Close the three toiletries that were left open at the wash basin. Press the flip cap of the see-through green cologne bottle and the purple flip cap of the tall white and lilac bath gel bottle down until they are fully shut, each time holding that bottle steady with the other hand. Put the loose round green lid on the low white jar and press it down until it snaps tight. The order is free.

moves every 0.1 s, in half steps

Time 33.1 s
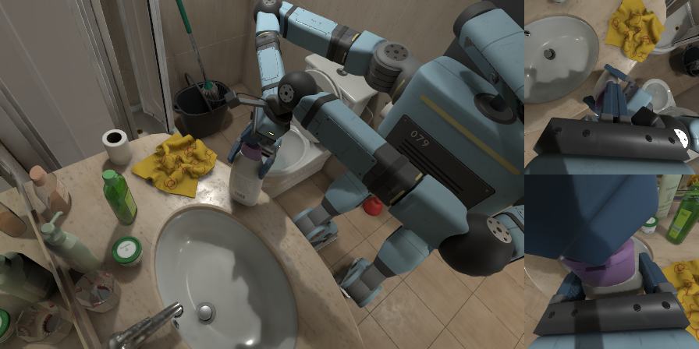C556 R508662359456534417412500547079e521637497 L507641366458590502505500600000e597606294

L500516500
L498518500
hold
hold
L507494493
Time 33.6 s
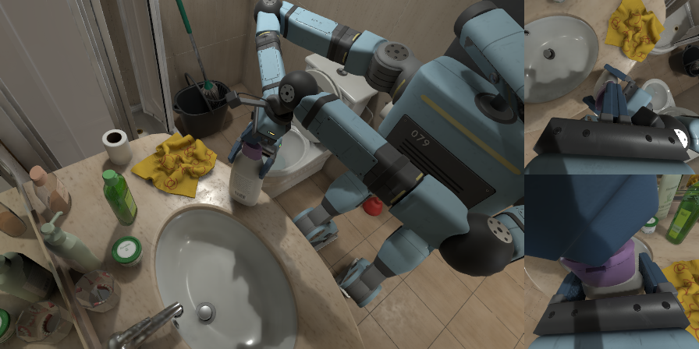C556 R508662359456534417412500547079e521637497 L508641367457590503505500600000e597607294

R496496497 L520472487
R490478498500502500500 L547456475
R482456501500506500500 L573456465
R455442503500512500500 L588470456
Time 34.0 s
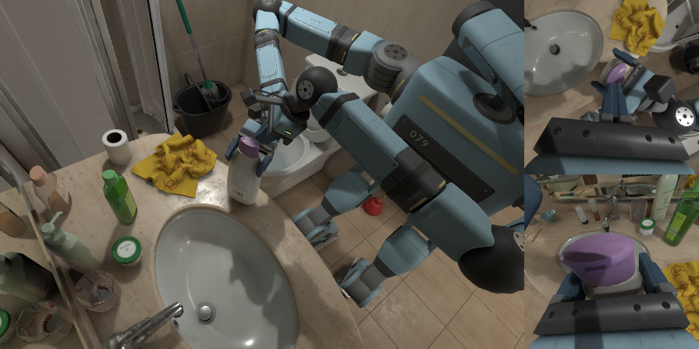C556 R505658359455535418413501549079e521636497 L517634362458590502505500600000e602601285

R426442504500520502500 L591486452500500500540
R406448505500524502500e488478484 L587496451500500498540
R399456508500524500500 L582496455500500498540
R397464509500524500500 L569496465500500498540
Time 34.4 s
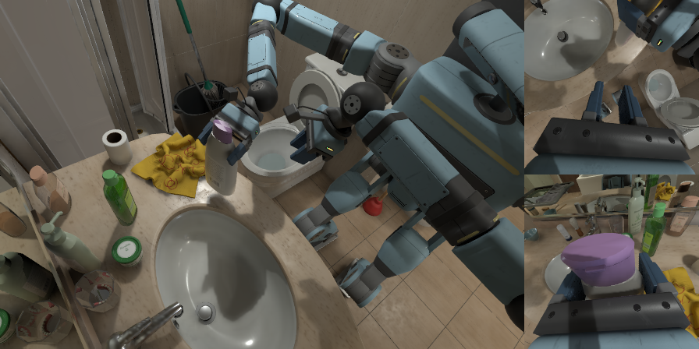C556 R486647360442534426422500562079e519631494 L536632351457590503505500600038e613599268

R397476511500522500500 L548496478500500500540
R392490515500522500500 L522500489498500500537
R392498515500522500500 L505500497
R393500513500522500500 L500500500500500498500
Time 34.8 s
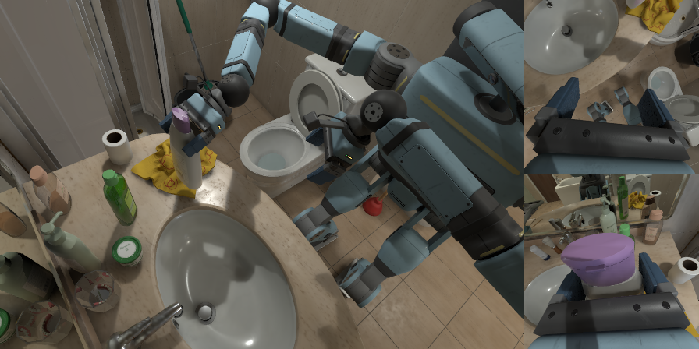C556 R465644362431534436432500573079e516631489 L543632348457590502505500600094e617598263

R394498513500522500500e485494467 L502500500
R394496513500524500500
R396498513500524500500
R395504511500524500500
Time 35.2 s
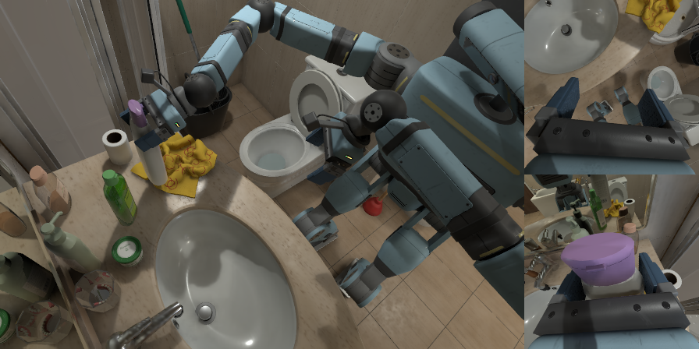C556 R438644366420534450447500585079e512631481 L543632348458591502505500600094e617598263

R395510509500526500500
R398522503500530500500
R403534498500532500500
R410542495500534500500
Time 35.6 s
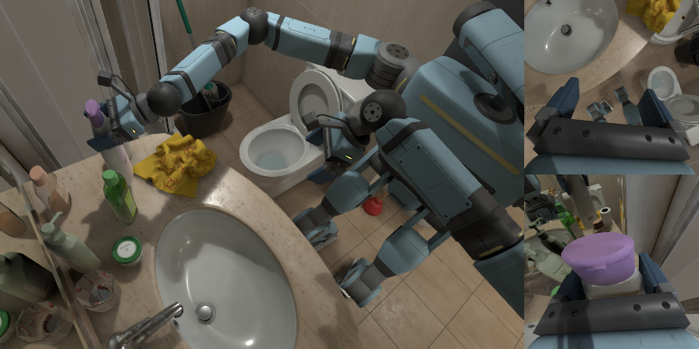C556 R414649367411534469467500594079e507633467 L543632348458591502505500600094e617598263

R418546495500534500500
R440542494500526500500
R464536496500518500500
R484528497500510500500e495506467
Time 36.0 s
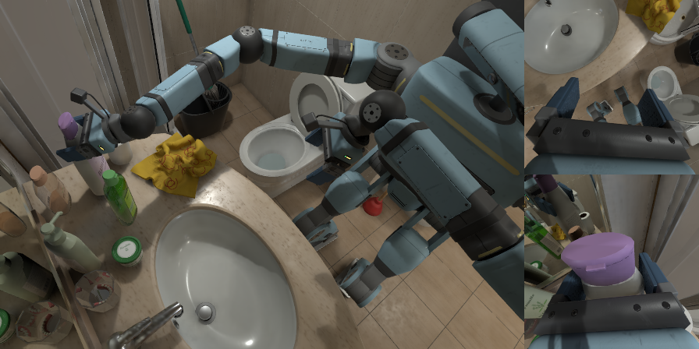C556 R400659366407534487487500599079e504638451 L542632348458591502505500600094e617598263

R496522497
R502512500
R502506500500500500515
hold
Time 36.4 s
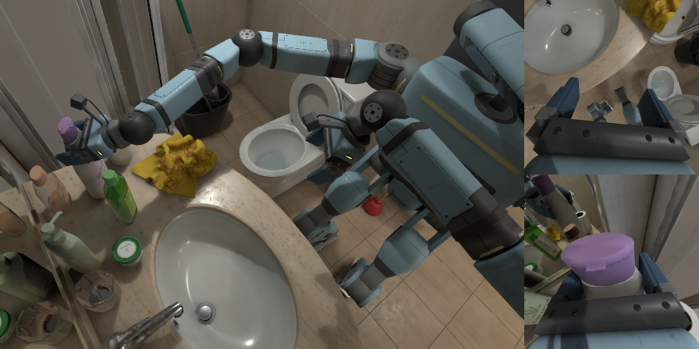C556 R399662366407534489488500599079e504638449 L543632348458591502505500600094e617598263

hold
hold
hold
hold
